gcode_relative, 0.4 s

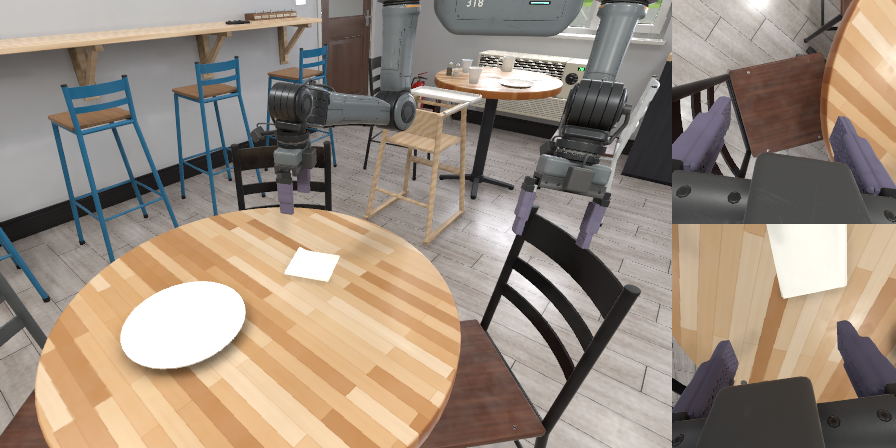R 395 -415 922, 0 0 -100, 100 -6 0, 94. L 519 70 970, 29 -12 -95, -2 -99 11, 94. Base. Camera 1142 -162 1330, -83 -18 -52, -21 98 0

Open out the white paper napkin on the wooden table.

T1 G91 G1 X3.4 Y21.0 Z-65.2 A0.1 B0.5 C0.3 S57.0
